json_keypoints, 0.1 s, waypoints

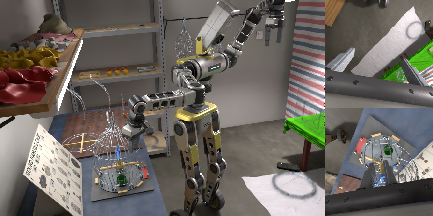R 216 -677 197, -20 -6 -98, 26 -96 0, 21. L 378 138 531, 0 0 -100, 0 100 0, 110. Base. Camera 1069 -1239 791, -70 60 -38, 67 74 -6
{"right": {"points": [240.1, -669.8, 314.5, 210.4, -657.1, 197.1, 221.2, -696.5, 197.2]}, "left": {"points": [377.9, 138.2, 650.6, 378.0, 202.8, 530.4, 378.0, 72.8, 530.8]}, "base": [0.0, 0.0, 0.000]}

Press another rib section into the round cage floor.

{"right": {"points": [239.8, -669.9, 314.5, 208.8, -652.4, 197.2, 222.9, -701.3, 197.2]}, "left": {"points": [379.0, 135.3, 651.2, 379.0, 200.2, 531.1, 379.0, 70.2, 531.2]}, "base": [-0.2, 0.0, 0.000]}
